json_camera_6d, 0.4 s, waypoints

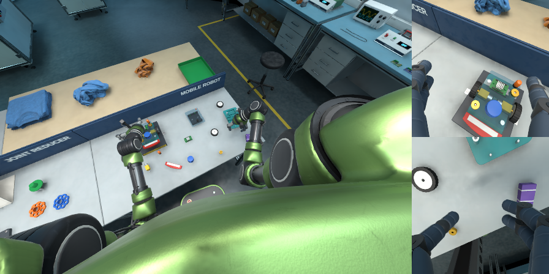R 202 -53 919, -1 43 90, 100 -3 3, 60, tips 0 -39 145, 12 38 147, -12 38 147. L -437 -50 786, -66 -18 73, 59 -73 35, 126, tips 0 75 145, 12 -74 147, -12 -74 147. Base. Camera 1800, 0 -43 -90
{"right": {"position": [0.202, -0.053, 0.919], "rotation": [-0.035, -0.904, 0.425, 0.999, -0.027, 0.026], "gripper": 0.060, "thumb": [0.000, -0.039, 0.145], "index": [0.012, 0.038, 0.147], "middle": [-0.012, 0.038, 0.147]}, "left": {"position": [-0.437, -0.050, 0.786], "rotation": [-0.464, -0.660, -0.591, 0.589, -0.728, 0.351], "gripper": 0.126, "thumb": [0.000, 0.075, 0.145], "index": [0.012, -0.074, 0.147], "middle": [-0.012, -0.074, 0.147]}, "base": [0.000, 0.000, 0.000]}

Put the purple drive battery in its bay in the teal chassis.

{"right": {"position": [0.200, -0.052, 0.917], "rotation": [-0.035, -0.905, 0.424, 0.999, -0.027, 0.024], "gripper": 0.060, "thumb": [0.000, -0.039, 0.145], "index": [0.012, 0.038, 0.147], "middle": [-0.012, 0.038, 0.147]}, "left": {"position": [-0.439, -0.048, 0.786], "rotation": [-0.466, -0.659, -0.591, 0.589, -0.729, 0.349], "gripper": 0.126, "thumb": [0.000, 0.075, 0.145], "index": [0.012, -0.074, 0.147], "middle": [-0.012, -0.074, 0.147]}, "base": [0.018, -0.051, 0.002]}
